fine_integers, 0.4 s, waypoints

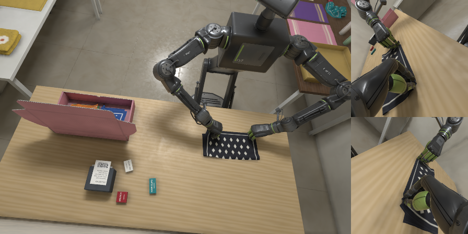R 403 -119 16, 8 1 -100, 1 100 1, 0, tips 14 37 125, 21 51 126, 4 51 126, -12 47 122, -28 49 109. L 394 127 16, 7 -3 -100, 1 100 -2, 0, tips 14 -36 126, 22 -52 126, 4 -48 125, -12 -49 122, -27 -49 109. Base. Camera 841 -415 1082, -43 6 -90, -7 99 10
40286,-11880,1585,137,30580,156,0,1441,3671,12515,2102,5118,12591,383,5129,12643,-1219,4747,12192,-2789,4928,10873,39415,12709,1617,197,30726,-380,0,1384,-3562,12560,2184,-5157,12598,379,-4848,12523,-1220,-4854,12203,-2749,-4924,10875,0,0,0

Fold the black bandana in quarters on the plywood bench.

40249,-11668,1078,120,30617,125,0,1566,5031,12038,2035,4315,12308,439,4712,12428,-1202,4664,12175,-2781,4916,10872,39306,12423,1211,221,30773,-387,0,1581,-5162,12060,1988,-4221,12285,380,-4732,12423,-1214,-4810,12188,-2755,-4961,10916,-2,-8,0
